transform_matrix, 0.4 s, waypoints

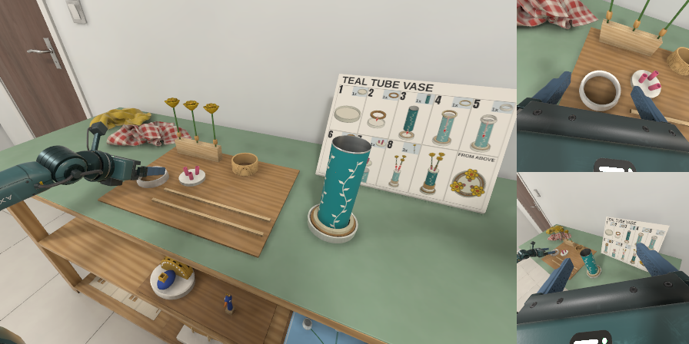R 341 -310 456, 83 48 -29, 51 -86 5, 110. L 567 466 58, 84 -7 -54, -9 -100 0, 105. Base. Head 14 34. Camera 115 22 417, 80 20 -56, 25 -97 0
right matrix: 0.227 0.514 0.827 0.341 0.187 -0.857 0.481 -0.310 0.956 0.045 -0.290 0.456; gripper: 0.110
left matrix: 0.537 -0.090 0.839 0.567 -0.050 -0.996 -0.075 0.466 0.842 -0.002 -0.540 0.058; gripper: 0.105
base: 0.000 0.000 0.000
head: 0.251 0.600

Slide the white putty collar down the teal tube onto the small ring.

right matrix: 0.227 0.514 0.827 0.342 0.187 -0.857 0.481 -0.310 0.956 0.045 -0.290 0.456
left matrix: 0.537 -0.090 0.839 0.582 -0.052 -0.996 -0.074 0.462 0.842 -0.003 -0.539 0.028
